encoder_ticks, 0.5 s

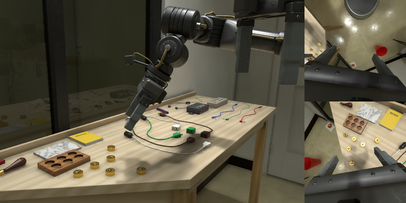R joints 102 46 -94 105 -77 -19 -29, 627 -326 141, 53 -3 -85, -7 -100 0, 110. L joints 144 -2 -117 93 -57 52 -173, 457 4 311, 0 0 -100, 0 100 0, 110. Torso joints 638. Camera 672 362 351, -15 -96 -23, -99 15 2
3204,2572,980,3237,1171,1830,1715,110,3684,2027,718,3106,1397,2642,85,110,638

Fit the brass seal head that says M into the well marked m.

3212,2598,917,3197,1252,1837,1643,75,3683,2026,718,3106,1397,2641,86,110,639
